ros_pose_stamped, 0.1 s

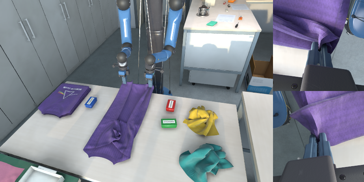R 484 -111 860, 4 0 -100, 100 0 4, 6. L 483 105 861, 4 0 -100, -100 0 -4, 4. Base. Camera 1554 417 1713, -72 -29 -63, -31 95 -8
right_pose: {position: {x: 0.4835, y: -0.1115, z: 0.8600}, orientation: {x: 0.707, y: 0.707, z: 0.014, w: 0.016}}
right_gripper: {position: 0.0065}
left_pose: {position: {x: 0.4829, y: 0.1048, z: 0.8607}, orientation: {x: -0.708, y: 0.706, z: -0.013, w: 0.012}}
left_gripper: {position: 0.0037}
base: {forward: 0.0000, left: 0.0000, turn_left: 0.000}

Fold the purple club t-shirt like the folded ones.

right_pose: {position: {x: 0.4590, y: -0.1115, z: 0.8611}, orientation: {x: 0.707, y: 0.707, z: 0.019, w: 0.021}}
right_gripper: {position: 0.0053}
left_pose: {position: {x: 0.4588, y: 0.1048, z: 0.8620}, orientation: {x: -0.708, y: 0.706, z: -0.019, w: 0.018}}
left_gripper: {position: 0.0052}
